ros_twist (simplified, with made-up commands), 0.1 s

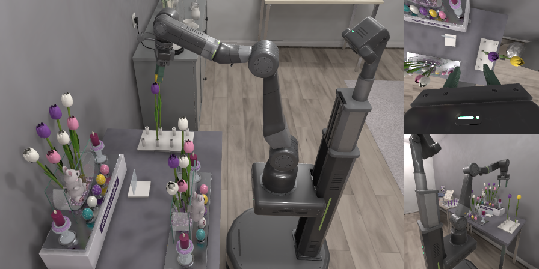R 576 -118 456, 22 6 -97, 26 -97 0, 54. Base. Camera 329 1035 1123, 5 -77 -64, -100 -6 -1

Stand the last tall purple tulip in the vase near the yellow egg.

twist: {linear: {x: 0.099, y: -0.199, z: -0.118}, angular: {x: -0.01, y: -0.14, z: 0.01}}
gripper: {position: 0.054}
cmd_vel: {linear: {x: 0.000, y: 0.000}, angular: {z: 0.00}}
